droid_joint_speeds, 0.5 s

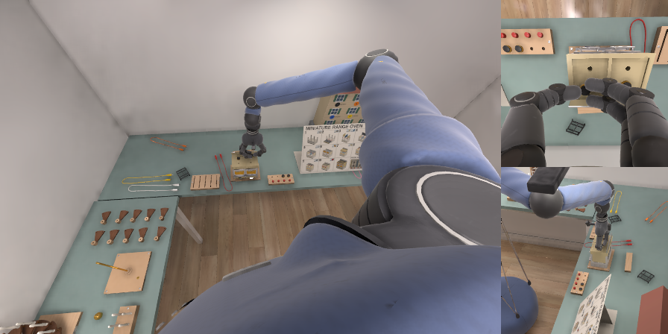R joints 82 53 -106 100 -69 -9 75, 712 -384 151, 0 0 -100, 49 87 0, 6, tips 0 -17 159, 15 10 160, -15 14 161. Torso joints 926. Base. Camera 123 -45 934, 53 -29 -80, -49 -87 0

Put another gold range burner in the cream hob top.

[-0.01, -0.03, 0.00, -0.04, 0.02, 0.01, -0.13, 1.00, 0.000, 0.000, 0.000, 0.000, 0.000, 0.000, 0.000, 0.000, 0.000, 0.000, 0.000, 0.000, 0.000]
